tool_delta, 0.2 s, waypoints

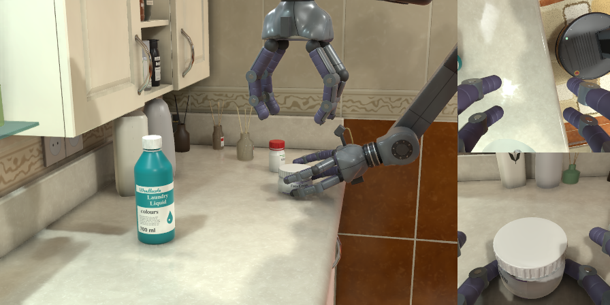R 166 426 1421, -91 36 23, 24 1 97, 151, tips 22 -93 172, 22 80 175, -22 46 175, -22 -51 176. L 111 174 978, 0 100 1, 88 0 -48, 82, tips 22 51 176, 22 -50 176, -22 -50 176, -22 50 176. Camera 1340, 0 24 97, 100 1 0

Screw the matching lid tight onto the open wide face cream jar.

R498500500500500500500t500500500i500500500m500452485r500553484 L498501497500500500501t500500500i500499500m500500500r500500500
